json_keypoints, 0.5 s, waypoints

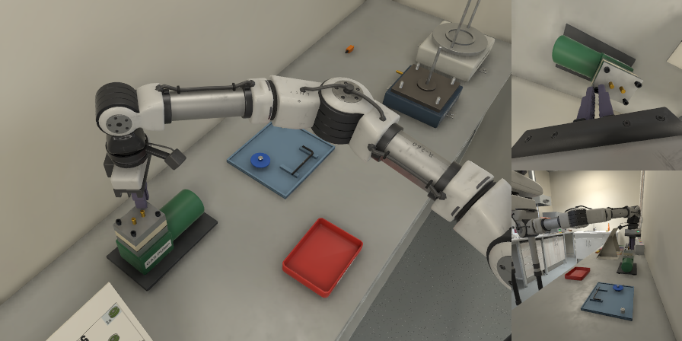R 857 186 147, -1 -1 -100, -56 83 0, 9. Base. Camera 379 533 866, 36 -55 -75, -82 -57 3
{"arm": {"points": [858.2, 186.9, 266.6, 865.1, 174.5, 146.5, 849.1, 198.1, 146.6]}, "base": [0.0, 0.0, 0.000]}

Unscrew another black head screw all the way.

{"arm": {"points": [858.9, 186.7, 265.9, 870.0, 168.0, 145.9, 845.8, 204.2, 145.9]}, "base": [-0.2, 0.1, 0.000]}
